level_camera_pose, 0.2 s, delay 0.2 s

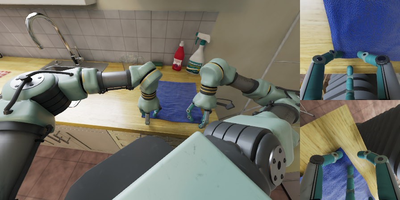R 235 430 247, -3 93 -37, -91 -18 -38, 43, tips 0 -30 146, 25 15 146, -25 16 146. L -6 434 277, 0 100 -3, 92 1 39, 44, tips 0 30 147, 26 -15 147, -26 -15 146. Camera 451, 0 74 67, 100 0 0
R559608312497593463409482462043t500500500i500500500m500500500 L499609319500600497592501539044t500500500i500500500m500500500

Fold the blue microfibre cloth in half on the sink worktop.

R558608312497593462409481462034t500505500i496498500m503497500 L499609320500600497592501539034t500494500i496503500m504502500
